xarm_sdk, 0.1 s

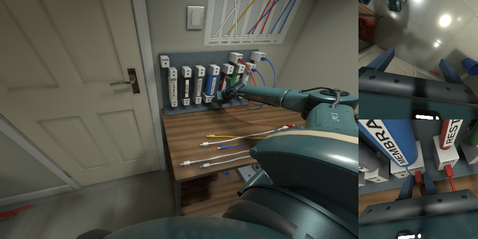R 544 -633 84, 71 -25 -66, -34 -94 -1, 26. L 301 379 210, 0 -1 -100, 1 100 -1, 110. Base. Head -34 38. Camera 101 -48 462, 65 -44 -61, -56 -83 0
right.set_servo_cartesian([543.6, -632.5, 83.8, -178.8, -48.8, -20.7])
right.set_gripper_position(204)
left.set_servo_cartesian([300.9, 378.6, 209.7, -179.7, 0.1, 179.6])
left.set_gripper_position(850)
base.move(0.0, 0.0, 0.0)
head.move(-33.9, 37.9)

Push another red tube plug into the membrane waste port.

right.set_servo_cartesian([521.6, -624.3, 94.3, -178.9, -49.3, -21.6])
right.set_gripper_position(219)
left.set_servo_cartesian([300.9, 378.5, 209.7, -179.7, 0.1, 179.6])
